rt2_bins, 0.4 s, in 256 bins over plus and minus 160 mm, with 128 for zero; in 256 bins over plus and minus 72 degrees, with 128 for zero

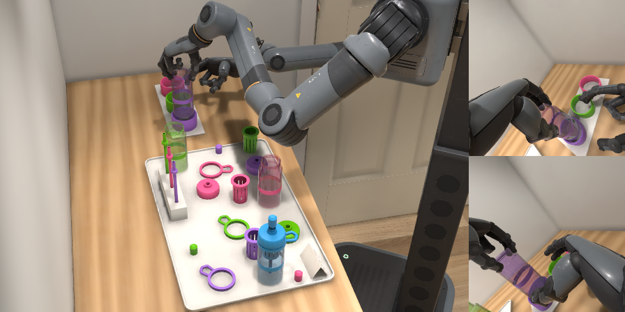R 601 36 102, 24 94 -25, 97 -25 0, 75, tips 17 1 123, 28 93 125, 6 93 125, -13 40 67. L 621 110 174, 1 2 -100, -100 -9 -2, 40, tips 17 -17 124, 26 -72 125, 6 -76 125, -14 -43 56. Camera -85 1511 1183, 28 -72 -64, -93 -37 0

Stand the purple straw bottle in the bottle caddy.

0 128 128 128 128 128 128 54 128 128 128 128 128 128 128 128 128 128 128 128 128 128 121 128 128 128 189 128 128 128 128 128 128 128 128 128 128 128 128
